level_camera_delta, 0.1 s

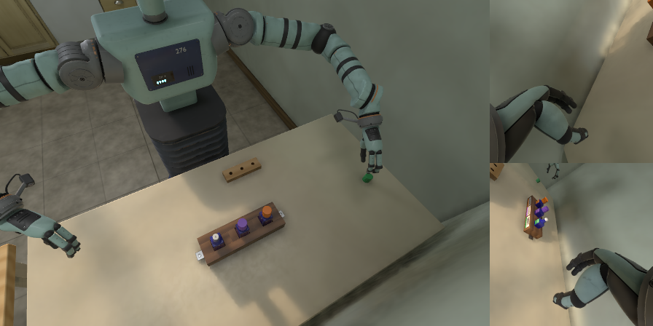R -387 516 119, 14 92 -36, 94 -24 -26, 45, tips 13 10 105, 21 67 105, 5 68 105. L 378 576 377, 18 94 -30, -4 31 95, 39, tips 13 -14 104, 20 -65 106, 5 -65 105. Base. Camera 724, 1 83 55, 100 -1 0

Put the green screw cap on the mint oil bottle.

R500500500500500500501t499500500i500500501m500500500 L543525518511474512499t499500500i500501500m500500500 B500500500
